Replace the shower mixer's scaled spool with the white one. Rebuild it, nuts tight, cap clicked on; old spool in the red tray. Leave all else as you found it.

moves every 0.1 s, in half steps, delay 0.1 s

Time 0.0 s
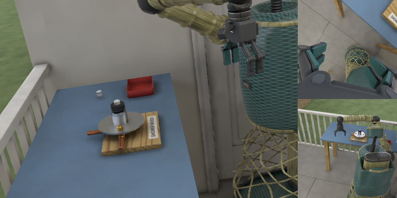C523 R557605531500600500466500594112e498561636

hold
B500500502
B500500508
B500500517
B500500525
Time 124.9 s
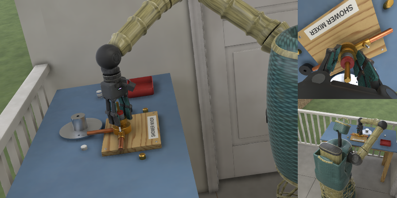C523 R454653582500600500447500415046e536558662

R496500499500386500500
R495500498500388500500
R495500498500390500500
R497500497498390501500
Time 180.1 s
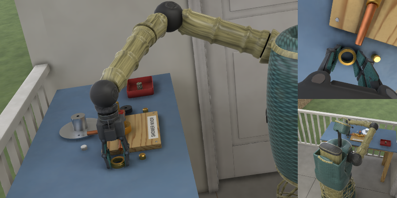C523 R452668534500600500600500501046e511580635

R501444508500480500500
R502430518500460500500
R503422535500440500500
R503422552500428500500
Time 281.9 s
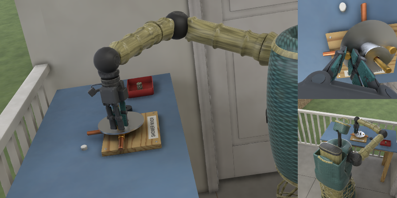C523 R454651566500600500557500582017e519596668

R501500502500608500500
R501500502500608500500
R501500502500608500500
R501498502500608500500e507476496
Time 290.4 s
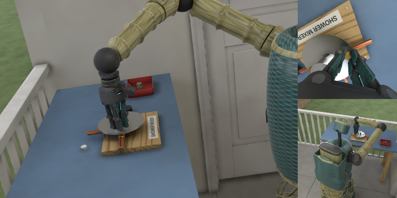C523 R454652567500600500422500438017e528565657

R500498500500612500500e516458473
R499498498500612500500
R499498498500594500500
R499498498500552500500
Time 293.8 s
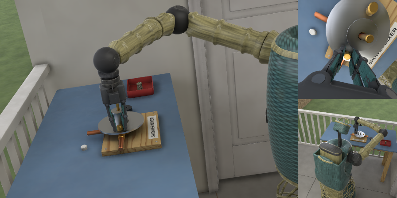C523 R454652566500600500593500537023e520594668

R500500500500394500500
R500500500502396499500
R500500500502398499500
R500500500500398500500e494526502
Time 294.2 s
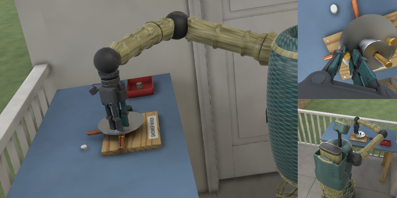C523 R454652566500600500540500592023e519599669

R500500500500424500500
R500500500500466500500
hold
hold
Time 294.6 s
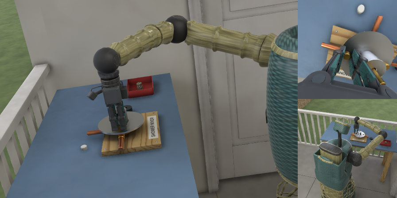C523 R454652566500600500497500600023e518602669

R500500500500500500477
hold
hold
hold
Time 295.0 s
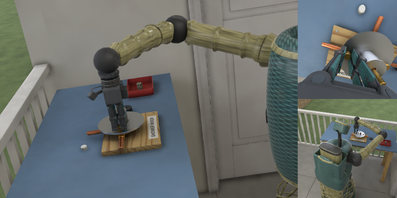C523 R454652566500600500497500600017e518602669

R501500502500502500500
R500500500500528500500
R500500500500568500500
R500500500500594500500e504482499
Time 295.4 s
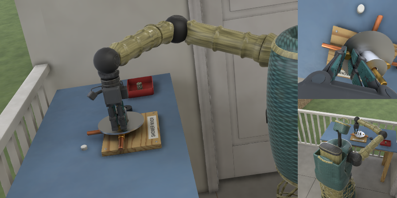C523 R454652566500600500505500600017e518601669

R500500500500600500500
R501498502500602500500
R500498500500604500500
R500498500500606500500e506478498
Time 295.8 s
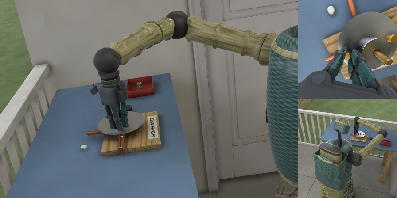C523 R454652566500600500576500564017e520595668

R500498500500608500500
R500498500500608500500
R500498500500606500500
R500498500498606501500
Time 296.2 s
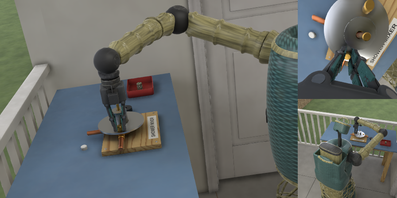C523 R454652566500600500600500490017e521589667

R500498500498608501500
R500498500500608500500e508472493
R500498500500606500500
R500498500500606500500
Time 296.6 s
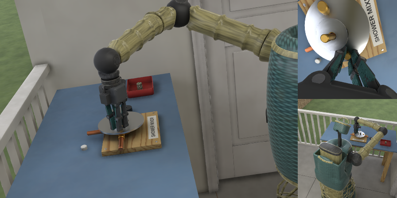C523 R454652566500600500570500428017e522584666

R500498500499608498500
R500498500499608498500
R500498500500606500500
R500498500500606500500e512464485
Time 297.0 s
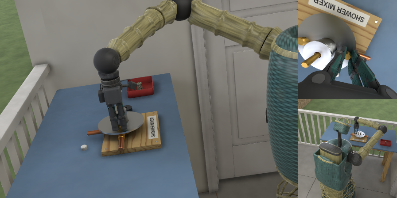C523 R454652566500600500487500401017e525574662

R500498500500606500500
R500498500500606500500
R500498500500608500500
R499498498500610500500
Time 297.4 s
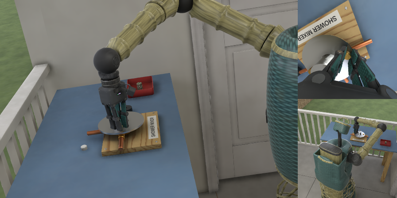C523 R454652566500600500427500432017e527568659

R499498498500612500500e514456472
R499498498500612500500
R499498498500592500500
R499498498500548500500
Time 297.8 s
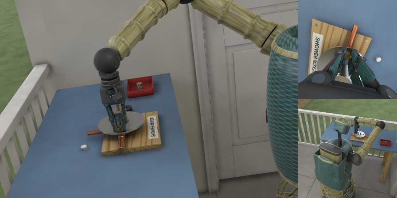C523 R454652567500600500400500508017e530558653

hold
hold
R499498498500500500510
R499498498500500500506
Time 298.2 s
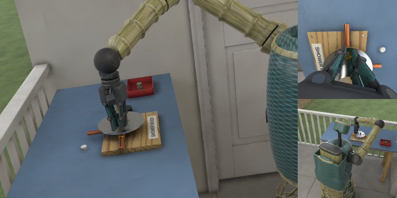C523 R454652567500600500404500529017e531556651

hold
hold
R500500500500494500500
R500500500500456500500
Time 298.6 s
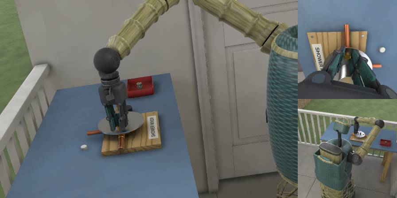C523 R454652566500600500404500529023e531556651

R500500500500414500500
R501500502500394500500
R501500502500388500500
R502500499500390500500
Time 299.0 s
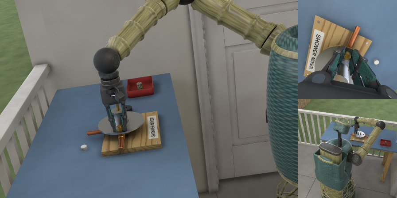C523 R454652567500600500406500467023e528565657

R499500498500392500500e486548526
R500500500501392502500
R500500500501394502500
R502500499500394500500
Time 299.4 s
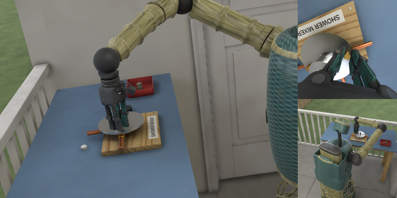C523 R454652567500600500459500409023e525574662

R500502500502394499500
R500502500502394499500e486544513
R500498500500392500500
R500500500500392500500
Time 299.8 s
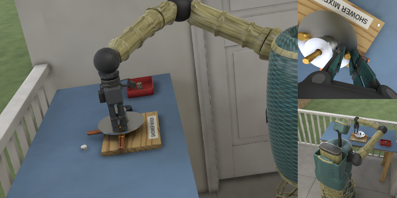C523 R454652566500600500536500407023e523583665

R500500500500394500500
R499500498500394500500
R500502500500392500500
R500502500500392500500
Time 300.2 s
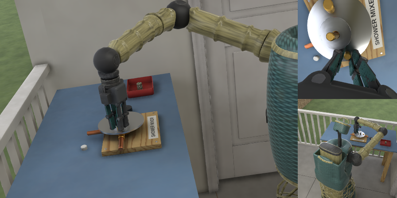C523 R454652566500600500592500461023e521589667

R502500499500394500500e492534507
R499500498500394500500
R500500500501394502500
R500500500501394502500
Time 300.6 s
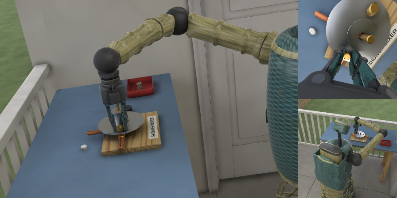C523 R454652567500600500592500539023e520595668

R502500499500396500500
R500500500502398499500e492530503
R498500501500398500500
R500500500500398500500
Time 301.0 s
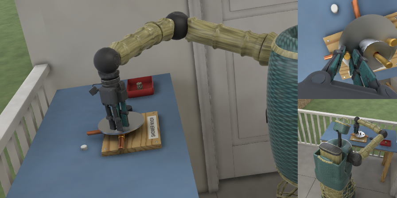C523 R454652566500600500539500592023e518601669

R500500500501428502500
R501500497500468500500
hold
hold
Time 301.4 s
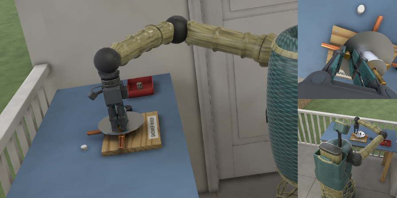C523 R454652566500600500497500600023e518603669

R500500500500502500477
hold
hold
hold
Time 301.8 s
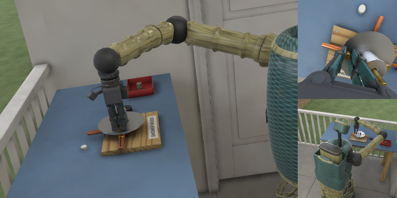C523 R454652566500600499497501600017e518603669

hold
R500500500502530499500
R500500500500572500500
R500500500500598500500e504482499
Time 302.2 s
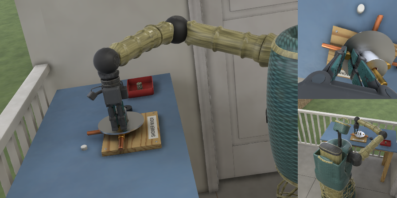C523 R454652566500600500506500600017e518602669

R501500502500604500500
R501500502500604500500
R500500500500604500500
R500500500500604500500e505478496
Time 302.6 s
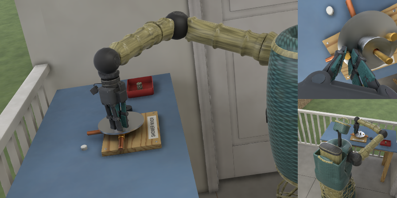C523 R454652566500600500579501562017e519596668

R500500500500604500500
R500500500499604498500
R500500500499604498500
R500498500500604500500
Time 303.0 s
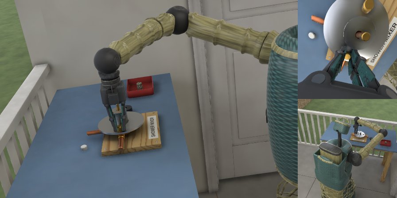C523 R454652566500600500599500489017e521590667

R500498500500604500500e506474494
R500498500499604498500
R500498500499604498500
R500498500500604500500
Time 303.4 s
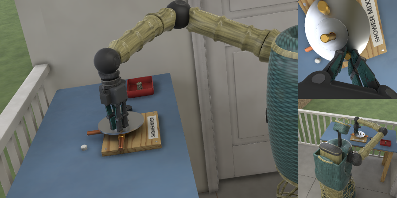C523 R454652566500600500563500423017e522584666

R500498500500606500500
R500498500500608500500
R500498500500608500500
R500498500500604500500e511468488
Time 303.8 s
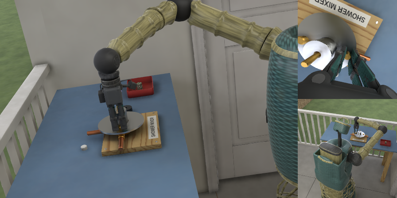C523 R454652566500600500499500400017e524577663

R500498500500578500500
R500498500500548500500
R500498500500532500500
R500498500500530500500
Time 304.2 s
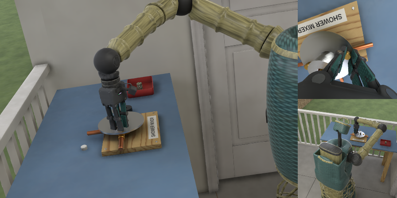C523 R454652566500600500444500417017e526572661

R500498500500530500500
R500498500500530500500
R500498500500530500500
R500498500500530500500
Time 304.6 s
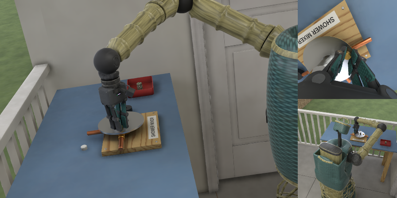C523 R454652566500600500425500433017e527569659

R500498500500530500500
R500498500500530500500
R500498500500524500500
R500500500500494500500
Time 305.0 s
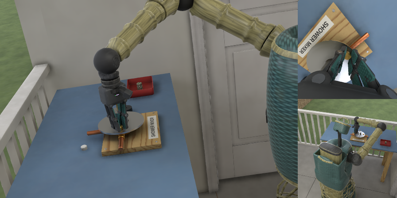C523 R454652567500600500413500450017e528566658

hold
hold
hold
hold
R500500500500498500510
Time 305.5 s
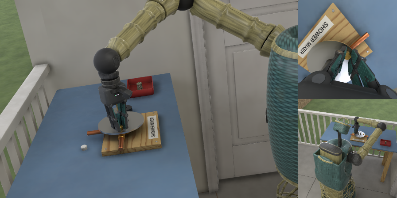C523 R454652567500600500415500447016e527567658

R500500500500498500506
hold
hold
R502494499
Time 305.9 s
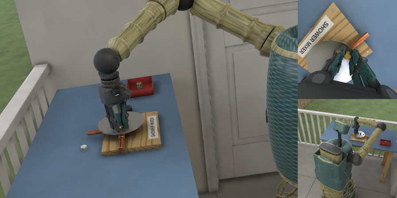C523 R454652567500600500416500446023e527567659

R502480499
R500462500
R500446500
R501434502500492500500
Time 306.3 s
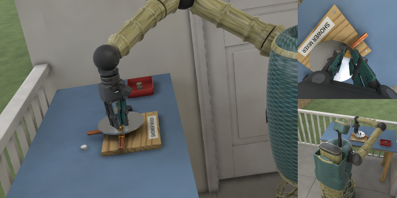C523 R454648567500600500416500446023e529565659

R501422515500466500500
R501420534500438500540
R500440557500418500540
R502464573502408499540e517536562
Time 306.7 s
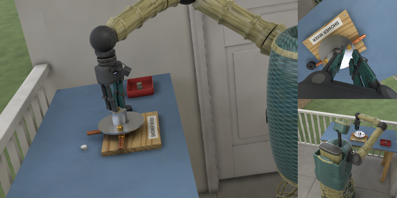C523 R454631571500600500437500423026e534563665

R502488586502404499538
R502504592500406500500
R501516595500406500500
R501526597502408499500
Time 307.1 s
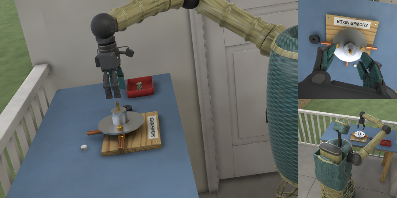C523 R454628590500600500502500400072e538574680

R501536595502410499500
R501542595502408499500e528562564
R502550592500408500500
R501556589500408500500
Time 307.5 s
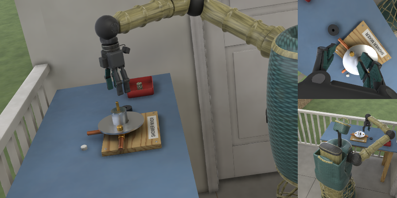C523 R454636611500600500565500424072e545587694

R501564582502408499500
R501570571502408499500
R500566551502422499500
R501556529501442502500e509542520
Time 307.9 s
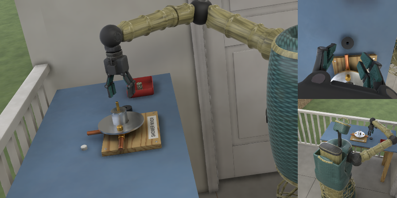C523 R454651628500600500598500481072e550598703

R499536511501468502500
R501522502500488500500
R499508498
hold
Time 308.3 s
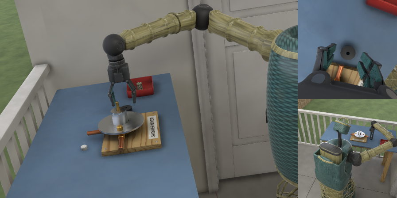C523 R454658631500600500600500502072e550602704

hold
hold
hold
R501520497500500500492
R501538497
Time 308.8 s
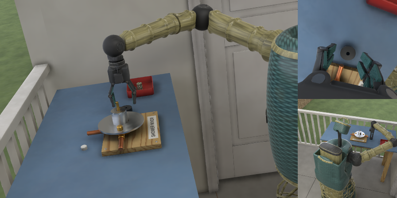C523 R454659630500600500600500502072e550602704

R502544499
R502534499
R502518499
hold
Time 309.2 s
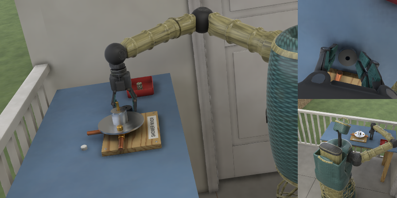C523 R455667630500600500600500502064e550605705

hold
R499498498500500500460
R499498498500500500460
R500500500500500500460
R502500499500500500460
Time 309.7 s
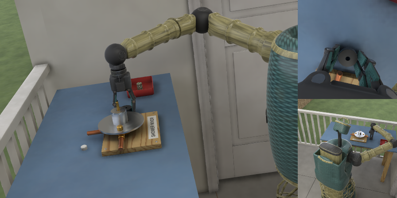C523 R455667630500600500600500502045e550605705

R502500499500500500490
R499500498500500500490
R499500498500500500490
hold
R500500500
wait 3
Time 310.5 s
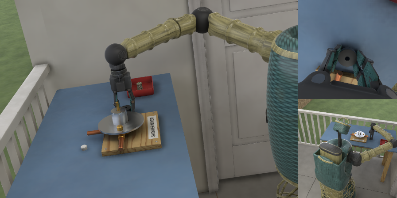C523 R455667630500600500600500502045e550605705

R500486500
R501468497
R500440487e497478492
R500422475e490470484
R499416454e480460473
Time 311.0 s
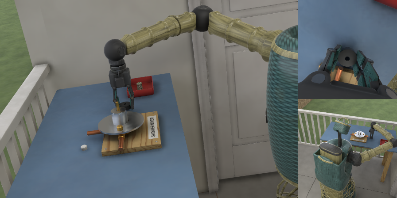C523 R455658629500600499600500502044e549601703

R499418435502500499500e470456462
R498424420
R498434412
R498442406
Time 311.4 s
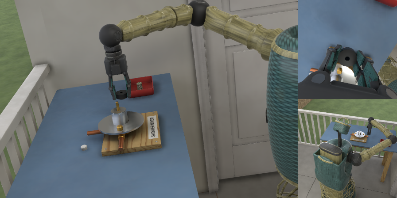C523 R454641614500600500600500502044e542591694

R496450402
R495456398
R497464399e456478439
R498480414
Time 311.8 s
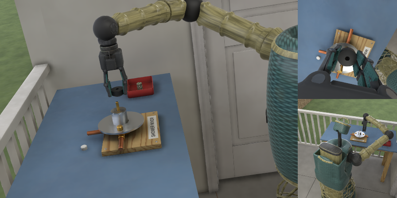C523 R454631593500600501600500502044e533584681

R497498436
R499508465
R500510487
hold
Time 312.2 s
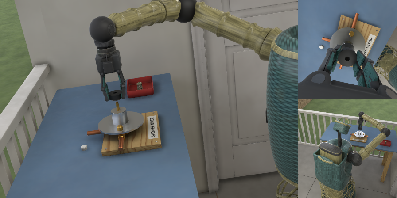C523 R453630582500600501600500502044e529583675

R501502502
hold
hold
R500500500
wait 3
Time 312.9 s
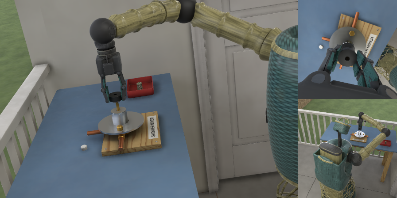C523 R454631582500600500600500502044e529584675

R503502501
R503506501
R501508502
R500510500
R500510500
